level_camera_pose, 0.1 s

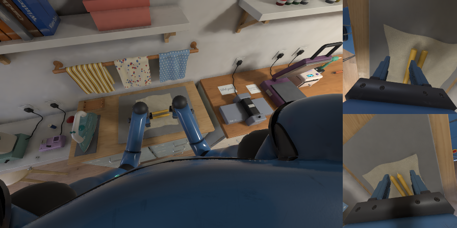R 27 700 387, -7 96 26, -6 25 -97, 53. L -167 731 336, -3 99 12, -23 -12 97, 52. Base. Camera 1663, 0 88 48, 100 0 0
R507675347493596526494525403053 L458683334497599512477488597052 B500500500

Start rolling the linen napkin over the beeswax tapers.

R501680343494598517507517402053 L458687331498600508477491597052
